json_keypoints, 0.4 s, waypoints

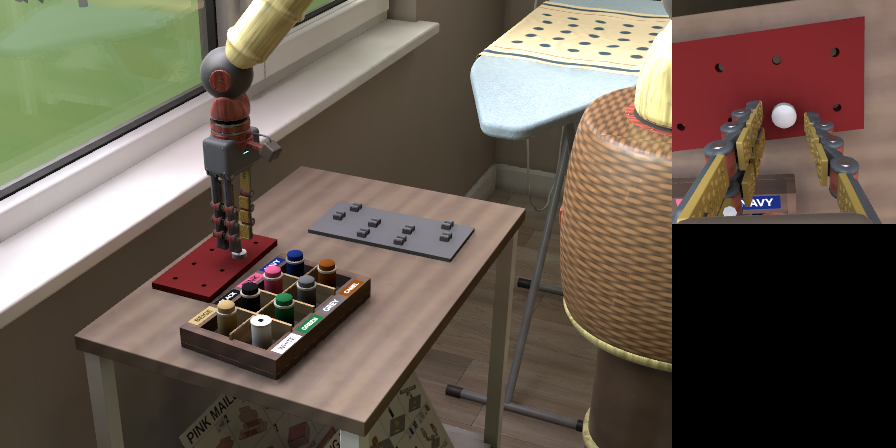R 701 201 796, -1 0 -100, -10 -100 1, 37. Camera -85 1468 1541, 39 -81 -44, -90 -43 -1
{"arm": {"points": [702.1, 201.6, 915.7, 704.1, 229.4, 795.6, 698.4, 172.7, 795.9]}}

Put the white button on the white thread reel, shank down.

{"arm": {"points": [701.5, 201.4, 900.5, 703.9, 229.3, 780.4, 698.2, 172.6, 780.7]}}
